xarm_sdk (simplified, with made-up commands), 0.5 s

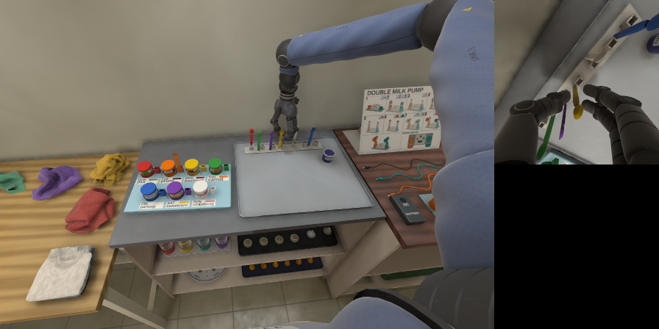R 857 -392 94, -8 2 -100, -90 -44 6, 20, tips 0 -22 177, 15 20 178, -15 20 178. Base. Head -15 46. Camera 136 -29 721, 67 -18 -72, -26 -97 0
arm.set_servo_cartesian([856.6, -392.0, 93.9, 176.4, 2.8, -64.1])
arm.set_gripper_position(109)
arm.move_thumb(0.0, -21.8, 176.5)
arm.move_index(15.2, 20.3, 177.8)
arm.move_middle(-15.2, 20.3, 177.9)
base.move(0.0, 0.0, 0.0)
head.move(-15.2, 46.0)

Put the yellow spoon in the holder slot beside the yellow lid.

arm.set_servo_cartesian([856.6, -392.1, 94.2, 176.5, 2.8, -64.1])
arm.set_gripper_position(68)
arm.move_thumb(0.0, -17.6, 175.5)
arm.move_index(15.2, 20.1, 177.9)
arm.move_middle(-15.2, 15.3, 175.9)
